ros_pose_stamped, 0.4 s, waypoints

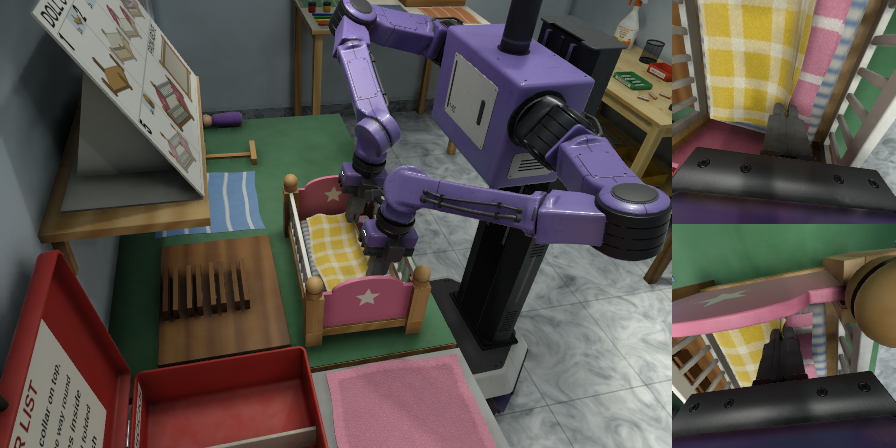R 416 99 86, 17 -1 -98, -98 6 -17, 3. L 427 289 86, 17 -1 -98, -98 6 -17, 3. Base. Camera 720 944 793, -23 -74 -63, -96 26 5
right_pose: {position: {x: 0.4158, y: 0.0986, z: 0.0864}, orientation: {x: -0.683, y: 0.725, z: -0.063, w: 0.061}}
right_gripper: {position: 0.0029}
left_pose: {position: {x: 0.4275, y: 0.2893, z: 0.0858}, orientation: {x: -0.685, y: 0.724, z: -0.062, w: 0.061}}
left_gripper: {position: 0.0031}
base: {forward: 0.0000, left: 0.0000, turn_left: 0.000}

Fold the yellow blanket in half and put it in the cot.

right_pose: {position: {x: 0.4158, y: 0.0986, z: 0.0865}, orientation: {x: -0.683, y: 0.725, z: -0.063, w: 0.061}}
right_gripper: {position: 0.0259}
left_pose: {position: {x: 0.4275, y: 0.2893, z: 0.0859}, orientation: {x: -0.684, y: 0.724, z: -0.062, w: 0.061}}
left_gripper: {position: 0.0261}
